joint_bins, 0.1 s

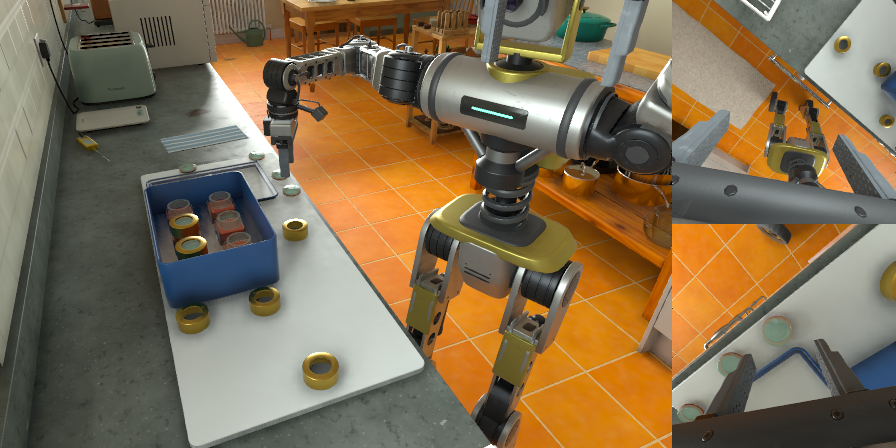R joints 102 128 -99 136 -95 95 59, 172 -449 95, 0 0 -100, 77 63 0, 63. L joints 163 21 -132 73 -28 108 -144, 369 163 480, 0 0 -100, 0 -100 0, 110. Torso joints 471. Base. Camera 878 343 615, -62 -56 -54, -67 74 -1

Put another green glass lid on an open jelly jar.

126 130 121 129 121 121 120 146 128 128 128 128 128 128 128 255 128 128 128 128
